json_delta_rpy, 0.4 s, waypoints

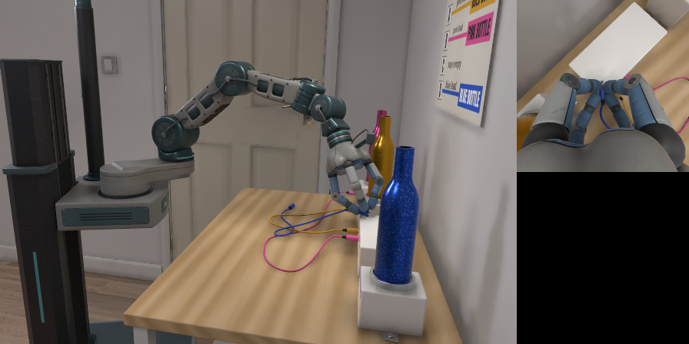R 669 -317 93, 23 -51 -83, -89 24 -39, 16, tips 0 -17 155, 14 0 155, 0 18 156, -19 0 156. Base. Camera 298 -1216 409, 12 96 -24, 99 -12 2

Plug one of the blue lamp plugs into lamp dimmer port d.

{"arm": {"position": {"x": -0.6, "y": 0.6, "z": -3.5}, "grip": 0.14, "thumb": {"thumb_x": 0.0, "thumb_y": -3.6, "thumb_z": 2.1}, "index": {"index_x": 5.6, "index_y": 0.0, "index_z": 2.5}, "middle": {"middle_x": 0.0, "middle_y": 2.7, "middle_z": 1.4}, "ring": {"ring_x": -0.6, "ring_y": 0.0, "ring_z": 1.0}}}
